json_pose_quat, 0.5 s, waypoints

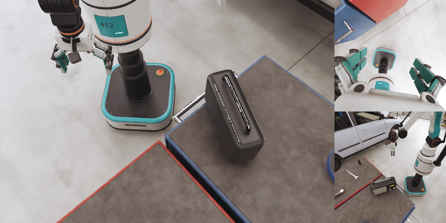R 508 38 185, 2 -3 -100, 3 -100 3, 120. Camera 1001 342 862, -47 -8 -88, -8 100 -5
{"arm": {"position": [0.508, 0.038, 0.185], "rotation": [0.016, 1.000, 0.013, 0.011], "gripper": 0.120}}

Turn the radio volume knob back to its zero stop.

{"arm": {"position": [0.456, 0.157, 0.152], "rotation": [0.146, 0.978, 0.116, 0.098], "gripper": 0.097}}
